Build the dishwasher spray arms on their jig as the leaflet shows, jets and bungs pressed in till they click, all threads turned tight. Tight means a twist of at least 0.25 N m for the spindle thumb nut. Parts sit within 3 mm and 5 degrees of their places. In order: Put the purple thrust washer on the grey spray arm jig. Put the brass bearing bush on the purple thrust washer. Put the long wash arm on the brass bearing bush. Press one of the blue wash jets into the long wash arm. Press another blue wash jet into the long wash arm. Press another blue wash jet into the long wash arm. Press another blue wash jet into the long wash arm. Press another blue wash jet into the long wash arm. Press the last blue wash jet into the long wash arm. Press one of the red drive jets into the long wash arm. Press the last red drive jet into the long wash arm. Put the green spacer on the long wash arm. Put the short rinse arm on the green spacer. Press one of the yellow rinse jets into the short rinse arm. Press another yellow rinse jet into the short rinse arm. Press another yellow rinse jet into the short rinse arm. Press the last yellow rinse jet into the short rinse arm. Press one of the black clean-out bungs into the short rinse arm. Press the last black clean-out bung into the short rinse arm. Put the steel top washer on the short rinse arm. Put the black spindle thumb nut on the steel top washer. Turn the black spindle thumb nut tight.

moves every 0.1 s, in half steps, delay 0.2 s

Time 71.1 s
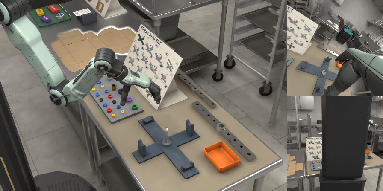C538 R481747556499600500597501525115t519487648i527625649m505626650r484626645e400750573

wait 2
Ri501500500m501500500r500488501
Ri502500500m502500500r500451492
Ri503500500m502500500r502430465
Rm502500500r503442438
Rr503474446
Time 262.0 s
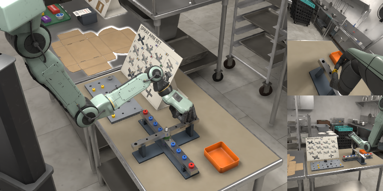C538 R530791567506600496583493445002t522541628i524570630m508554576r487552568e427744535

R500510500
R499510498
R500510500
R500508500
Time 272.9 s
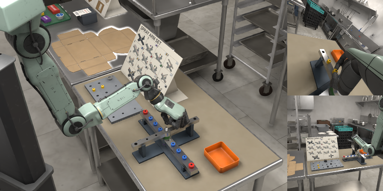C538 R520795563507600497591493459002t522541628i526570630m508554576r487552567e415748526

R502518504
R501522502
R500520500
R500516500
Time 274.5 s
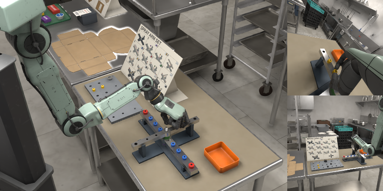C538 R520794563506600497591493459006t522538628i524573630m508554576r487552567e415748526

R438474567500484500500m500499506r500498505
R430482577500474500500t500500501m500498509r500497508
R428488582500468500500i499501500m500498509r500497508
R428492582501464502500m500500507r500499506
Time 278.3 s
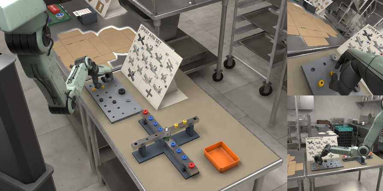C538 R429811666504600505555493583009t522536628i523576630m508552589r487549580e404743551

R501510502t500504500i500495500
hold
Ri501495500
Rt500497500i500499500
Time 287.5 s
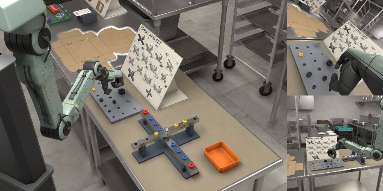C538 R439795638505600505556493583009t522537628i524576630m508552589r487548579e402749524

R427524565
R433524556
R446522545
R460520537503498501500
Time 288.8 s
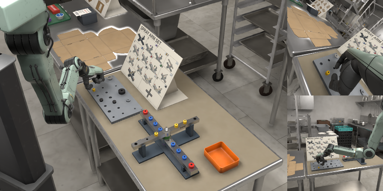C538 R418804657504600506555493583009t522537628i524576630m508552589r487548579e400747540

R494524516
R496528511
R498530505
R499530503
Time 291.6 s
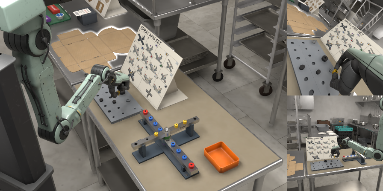C538 R457793620503600507553493584002t522541628i524570630m508554576r486552567e399749515

R558488411497500499500
R554490408
R551492405
R546494405
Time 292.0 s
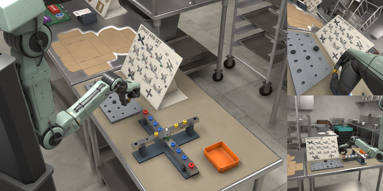C538 R470790600503600507552493585002t522541628i524570630m508554576r486552567e394749511

R545494404497498499500
R542496401
R537498401
R534500398
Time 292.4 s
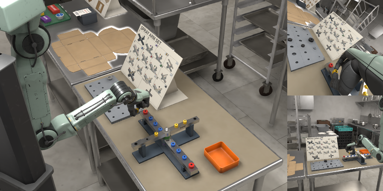C538 R480788579504600507551492586002t522541628i524570630m508554576r486552567e390749511

R532500399
R527502403
R523504412496498502500
R517506428
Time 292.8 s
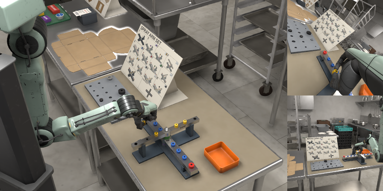C538 R487788557504600507551492586002t522541628i524570630m508554576r486552567e389749515

R511506444t503514494
R507506463
R503506479
R502504490
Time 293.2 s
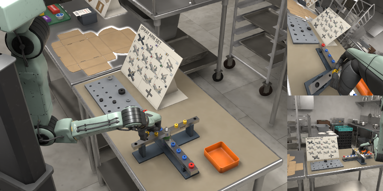C538 R490789544504600507550492586002t522541628i524570630m508554576r486552567e392749516

hold
hold
hold
hold
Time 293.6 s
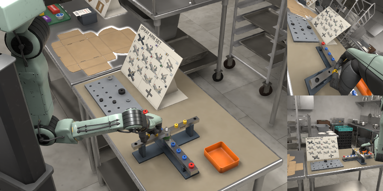C538 R490790543503600506550493586002t522541628i524570630m508554576r486552567e392749516

R496502506
R494506511
R493510514
R496512511
R498512505
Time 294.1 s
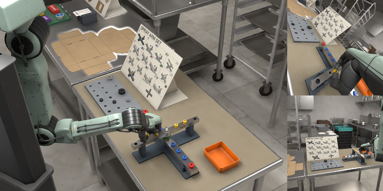C538 R489791544503600506550493586002t522541628i524570630m508554576r486552567e391749516

R498510501
R500510500
R500510500
R500508500
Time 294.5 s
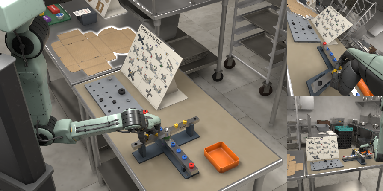C538 R489793546503600506550493586002t522541628i524570630m508554576r486552567e391749516

R500508500
R500508500
hold
hold
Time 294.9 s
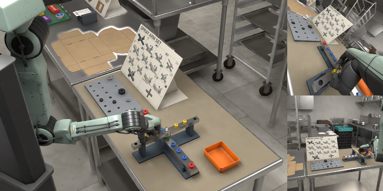C538 R489794545503600506550493586002t522541628i524570630m508554576r486552567e391749516

hold
R500510500t504517491i503484491
R500514500t504518491
R498518501
R496520502i501483490
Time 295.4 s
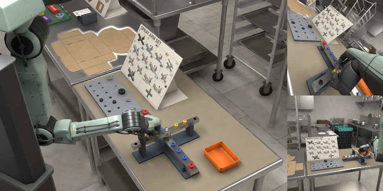C538 R489795545504600506550493586002t523541628i527570630m508554576r486552567e391749516

R496522502
R498518501
hold
Rt503518492
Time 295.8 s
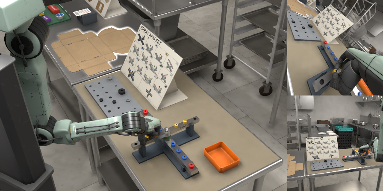C538 R489796546504600506550493586002t522541627i524570629m508554576r486552567e390749516

hold
hold
R500510500
R500504500t502514494i503487494
R500500500t501505498i501495498
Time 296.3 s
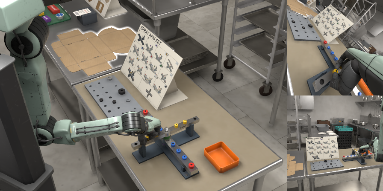C538 R489796545504600506550493586002t522541627i524570629m508554576r486552567e390749516

R498498501t500499500i499500500
R498498501i499501500
R500496500t500499499
R501486502t500499499i500501499
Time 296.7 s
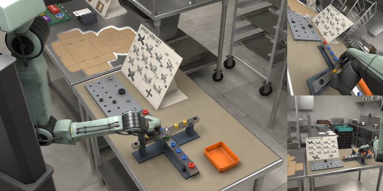C538 R489795546503600506550493586004t522540628i524571630m508554576r486552567e390749516

R500478509t500497500i499503499
R497474537i499504500m500499503r500499502
R496476566t500499501m500499507r501497507
R490482591t501498501i500504501m500500507r501497508
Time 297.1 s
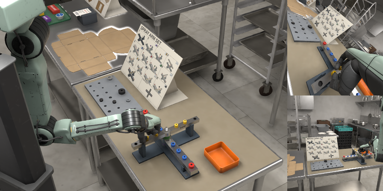C538 R488792547503600506550493586007t522537627i524573629m508554576r486552568e390749516

R484490603m500500507r500498508
R479496605m500500506r500499505
R472498604t500499500i499501500m500499505r500500503
R466502602504500498500r500500502
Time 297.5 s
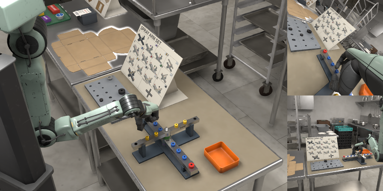C538 R486789568503600505551495586011t522535629i524578630m508553585r486549577e392749513

R461506600m500500502
R456508598
R450512596
R444516593
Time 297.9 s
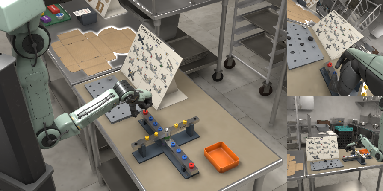C538 R476790593504600505551494586012t522535628i523578630m508552589r486548580e394749512

R442518589
R439520586
R436526581
R437530572
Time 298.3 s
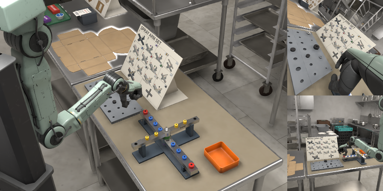C538 R465793610504600505551494586012t522535628i523578630m508552590r486548580e398749514

R442530565
R453530551
R467530538
R481522525
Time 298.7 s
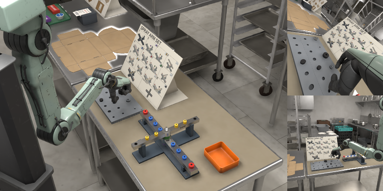C538 R452799625504600505551494586012t522535628i523578630m508552590r486548580e400749517

R491514513
R495508504
hold
hold
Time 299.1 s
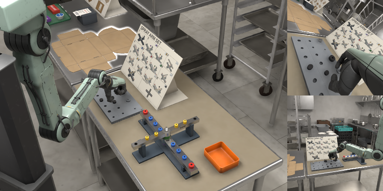C538 R448804630504600505551493586012t522535628i523578630m508552590r486548580e401749519

hold
hold
R497508508
R493518514
R493526514
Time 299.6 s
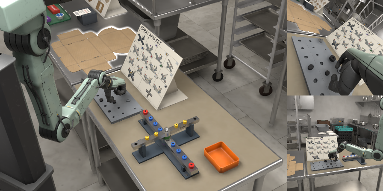C538 R448804630504600506551493586012t522535628i523578630m508552590r486548580e401749520

R494528511501500502500
R496530506
R498532501
R500526500
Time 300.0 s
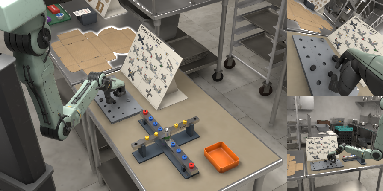C538 R446811633503600506551494586012t522535628i523578630m508552590r486548580e402749522

R500516500t500502500i500499500
R500510500t500505500i501495500
hold
Ri501495500
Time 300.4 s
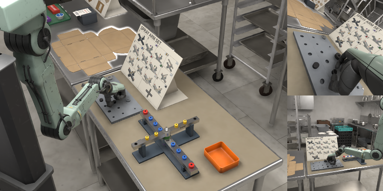C538 R446815633503600506551493586011t522536628i523578630m508552590r486548580e402749522

Rt500497500i499500500
Rt500502498i500495498m500500498r500500498
Rt501509495i501491495m500499496r500500496
Rt502513494i503488493
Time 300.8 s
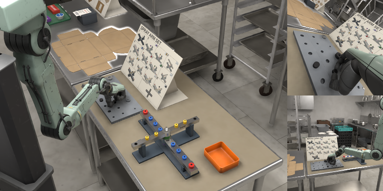C538 R446815633503600506551493586007t522537629i524574631m508552590r486548580e402749522

R499488498i502489494m500500496r500500496
R503474496t501513495i502488495m500500496r500500497
R519458489m500500496r500500497
R537446476t501514494i502487494m500500496r500501497
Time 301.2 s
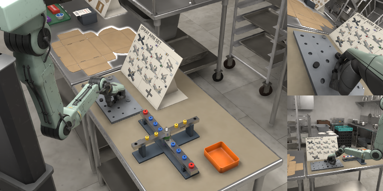C538 R447812633503600506551493586004t522539628i524572629m508552584r486549574e402749521

R560446463t502514494m500500496r500501497
R575452454
R584460449i503486493m500501497r500501497
R587468446
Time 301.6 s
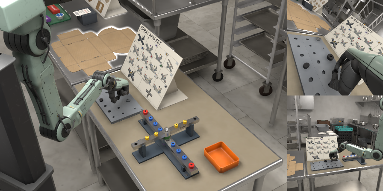C538 R456802627503600506551493586004t522539628i524572630m508552579r486549571e402749519

R589472445
R587476446m500501498r500502499
R589480445
R589482445
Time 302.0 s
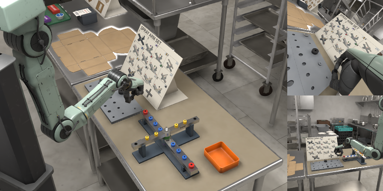C538 R476795615503600507550493586004t522539628i525572630m508553577r486550568e405749521

R589484445
R591486444
R591488444
R589490445
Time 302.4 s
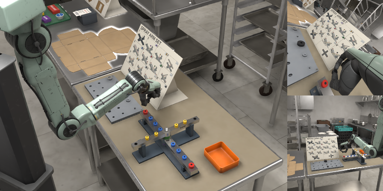C538 R495791603503600507550493586004t522539629i525572630m508554575r486552568e413748524

R589492445
R591494444
R591494444
R589496445
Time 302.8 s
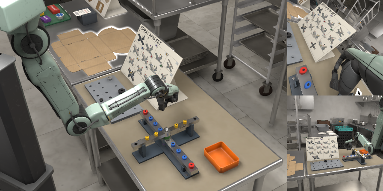C538 R516789591503600507550493586004t522539629i525572630m508554575r486552568e426745526

R584500447
R575502452t503514493
R561504460
R545504470
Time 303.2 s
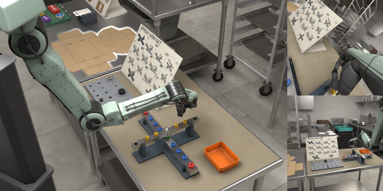C538 R535789579502600507550493586004t522539628i525572630m508554575r486552568e441740525

R529504482
R517502490
R509500496
R502500499499500498500
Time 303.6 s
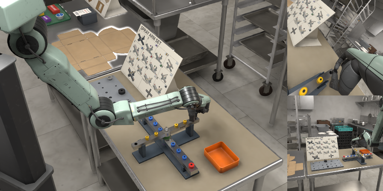C538 R544790573502600507550493586005t522539629i525572630m508554575r486552568e448737525

hold
hold
hold
R496504506
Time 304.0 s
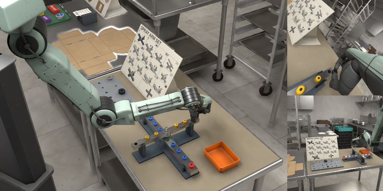C538 R545790573503600506550493586005t522539629i525572630m508554575r486552568e448737525

R495508513
R493512514
R494512511
R496512506
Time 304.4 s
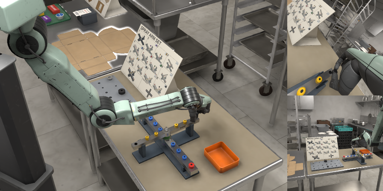C538 R544791575503600506550493586005t522539629i525572630m508554575r486552568e447737525

R500510500
R502508499
R500508500
R500510500
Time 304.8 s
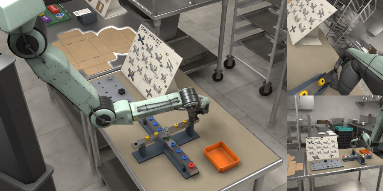C538 R544794576503600506550493586005t522539628i525572630m508554575r486552568e447737526

R500512500
hold
hold
R498514501t504517492i502485492
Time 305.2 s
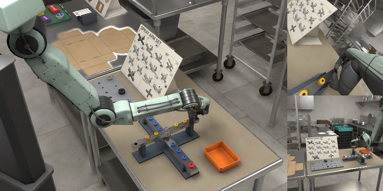C538 R544794576504600507550493586005t523539628i525572630m508554575r486552568e447737526

R498518501t504519491i502483491
R497522499
R497526499
R496528502
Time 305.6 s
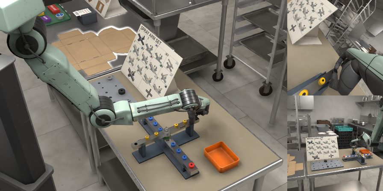C538 R544795576504600507550492586005t523539628i524572630m508554575r486552568e447737526

R496526502
R496524500t501519491i504482490
hold
hold
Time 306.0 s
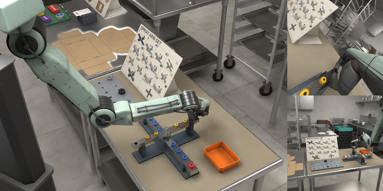C538 R544796576504600507550492586005t524539628i524572630m508554575r486552568e447737526

R497518499
R497510499t501515494i503486493
R498506501t500505498i501495498
R498502501t500499500i499500500
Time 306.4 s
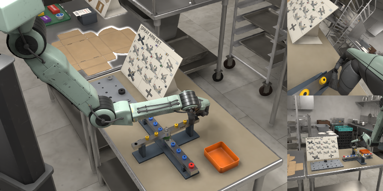C538 R544796576504600507550492586005t524539628i524572630m508554575r486552568e447737526

Ri500501500
R497498499t500499500i500501500
R497488499t500499500i500501500
R495480503t500496501i499502499
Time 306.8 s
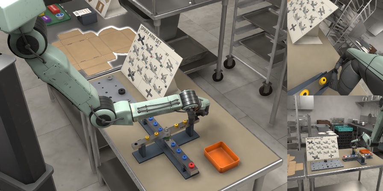C538 R544796576503600506550493586007t524538628i524573630m508554575r486552568e446737526

R476474514t500497500i499503500m500500501r500499501
R450476526t499499500i499504500m500499507r500498505
R426484539m500500508r500497508
R412492548m500500507r500497508
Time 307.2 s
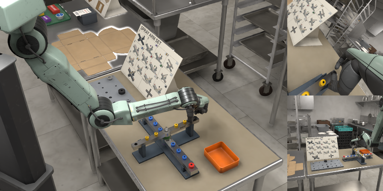C538 R540791578503600506551493586012t523534628i524576630m508554576r486551568e441740526

R407498551m499500507r500499506
R408502550500498500500m499499506r500500504
R408504550
R408504550501498502500m500500502
